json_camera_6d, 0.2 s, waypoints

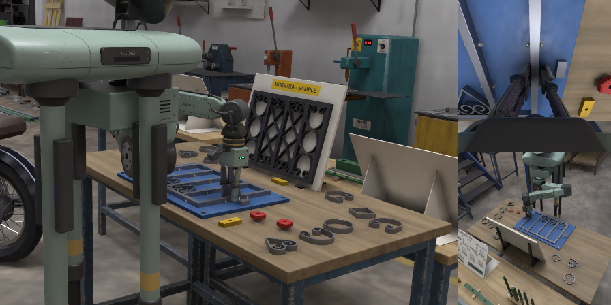R 6 124 1694, -4 98 22, 60 20 -78, 19. Base. Camera 1359, 4 -98 -22
{"arm": {"position": [0.006, 0.124, 1.694], "rotation": [0.801, -0.095, 0.590, 0.596, 0.199, -0.778], "gripper": 0.019}, "base": [0.000, 0.000, 0.000]}

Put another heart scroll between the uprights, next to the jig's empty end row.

{"arm": {"position": [0.008, 0.106, 1.690], "rotation": [0.802, -0.094, 0.590, 0.596, 0.199, -0.778], "gripper": 0.018}, "base": [0.000, 0.000, 0.000]}
